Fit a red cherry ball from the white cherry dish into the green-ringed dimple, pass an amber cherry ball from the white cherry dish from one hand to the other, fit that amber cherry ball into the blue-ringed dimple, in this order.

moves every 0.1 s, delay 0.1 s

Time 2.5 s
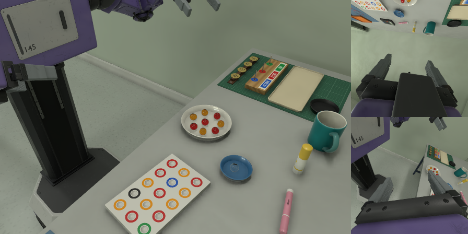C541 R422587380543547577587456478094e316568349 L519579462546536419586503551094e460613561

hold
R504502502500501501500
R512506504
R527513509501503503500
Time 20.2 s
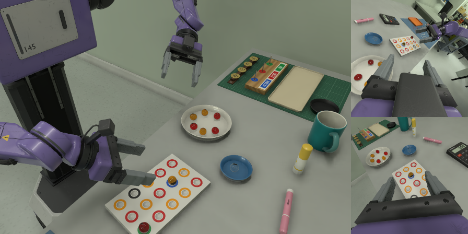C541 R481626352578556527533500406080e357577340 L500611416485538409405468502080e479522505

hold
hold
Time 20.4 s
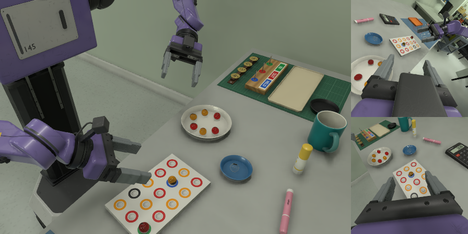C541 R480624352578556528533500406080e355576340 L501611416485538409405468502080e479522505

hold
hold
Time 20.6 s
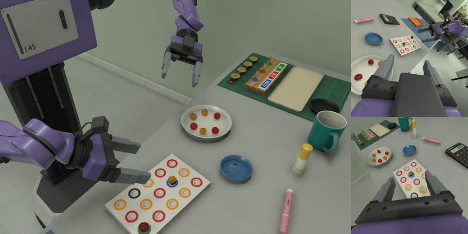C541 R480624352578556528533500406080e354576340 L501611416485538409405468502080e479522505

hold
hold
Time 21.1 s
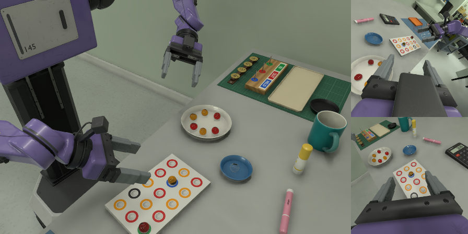C541 R479624352578556528533500406080e354576340 L501611416485538409405468502080e479522505

done
